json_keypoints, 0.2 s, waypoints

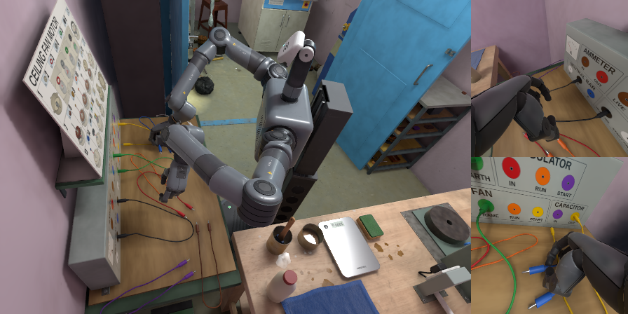R 555 9 36, 2 36 -93, 99 -14 -3, 0, tips 17 34 108, 24 50 109, 6 44 66, -13 41 59. L 439 327 171, 47 -5 -88, 31 -92 22, 18, tips 17 -22 108, 26 -70 109, 6 -44 75, -13 -40 67. Base. Camera 258 825 951, -5 -67 -74, -98 -9 16
{"right": {"points": [552.1, -34.8, 148.2, 545.0, 10.2, 36.7, 564.8, 7.3, 36.1], "thumb": [17.1, 33.9, 107.6], "index": [24.2, 50.3, 109.3], "middle": [5.6, 44.0, 66.5], "ring": [-13.3, 40.6, 58.9]}, "left": {"points": [382.3, 333.2, 276.8, 444.9, 309.7, 175.4, 433.0, 344.8, 167.0], "thumb": [17.1, -22.5, 107.5], "index": [26.1, -70.0, 109.4], "middle": [5.6, -43.9, 74.7], "ring": [-13.1, -40.1, 66.8]}, "base": [0.0, 0.0, 0.000]}

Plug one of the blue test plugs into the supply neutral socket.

{"right": {"points": [552.4, -35.0, 148.3, 545.1, 10.1, 36.8, 565.4, 7.2, 36.2], "thumb": [18.1, 39.9, 105.6], "index": [24.2, 45.4, 106.7], "middle": [5.6, 44.0, 64.4], "ring": [-13.3, 41.6, 57.6]}, "left": {"points": [382.3, 333.1, 276.8, 444.9, 309.5, 175.4, 433.0, 344.7, 166.9], "thumb": [17.2, -22.2, 107.5], "index": [26.3, -70.1, 109.4], "middle": [5.6, -44.0, 74.6], "ring": [-13.5, -40.1, 66.9]}, "base": [-0.1, 0.0, 0.000]}
